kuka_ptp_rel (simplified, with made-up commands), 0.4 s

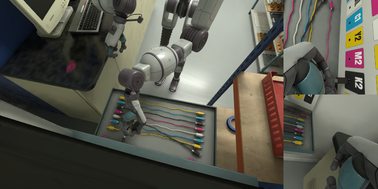R joints 52 48 -63 129 22 -97 80, 550 -158 954, -1 -3 -100, 96 -27 0, 6, tips 24 39 133, 27 77 135, 8 54 93. L joints 44 -2 -19 72 -17 -74 160, 911 98 904, 88 -21 -43, 18 -69 70, 0, tips 27 -48 133, 28 -65 136, 9 -56 78. Torso joints 554. Base. Camera 970 270 1539, -38 -28 -88, -48 88 -7

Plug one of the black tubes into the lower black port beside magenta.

R: GRIP(6.4)
L: PTP_REL {A1 0.24, A2 -0.02, A3 0.09, A4 -0.52, A5 0.03, A6 0.30, A7 -0.01}
